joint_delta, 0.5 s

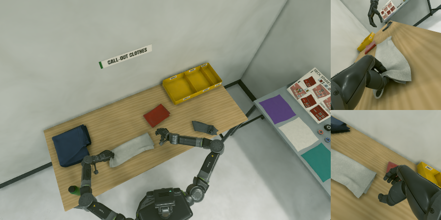R joints 115 58 -120 111 61 -39 70, 536 -212 137, 9 23 -97, 99 8 11, 44, tips 15 17 124, 21 76 125, 4 76 126, -13 76 121, -27 78 109. L joints 78 39 -90 52 143 -66 -92, 575 205 21, 2 -28 -96, -8 96 -28, 2, tips 14 -42 122, 16 -59 125, 4 -59 125, -12 -54 122, -27 -56 109. Torso joints 257. Base. Camera 9 60 1736, 40 -24 -88, -44 -90 4

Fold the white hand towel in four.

R500500500501500500500500t500500500i500499500m500500500r500500500l500500500 L577507476572435507620498t506468482i504520492m501511495r500500500l500500500 B500500500
